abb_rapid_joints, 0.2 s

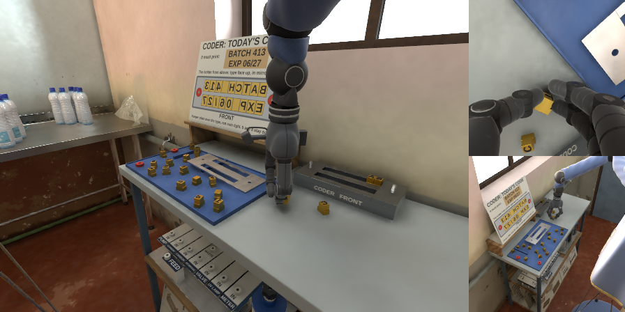R joints 104 51 -116 115 -69 0 102, 691 -294 38, 5 5 -100, 64 77 7, 7, tips 0 -16 175, 15 11 176, -15 17 178. Torso joints 637. Base. Camera 313 -606 320, 58 73 -36, 78 -63 -2
MoveAbsJ [104.3,51.0,-115.5,115.2,-69.4,0.4,102.5], vmax, fine, tool0;
g_MoveTo 7.2;
Set_thumb [0.0,-15.5,175.4];
Set_index [15.2,11.0,175.8];
Set_middle [-15.2,17.5,178.0];
Set_torso [637.3];
Set_base [0.0,0.0,0.0];

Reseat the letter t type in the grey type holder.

MoveAbsJ [104.6,54.7,-114.2,112.2,-66.7,10.2,96.3], vmax, fine, tool0;
g_MoveTo 0.0;
Set_thumb [0.0,-10.3,173.3];
Set_index [15.2,10.6,175.6];
Set_middle [-15.2,8.5,175.0];
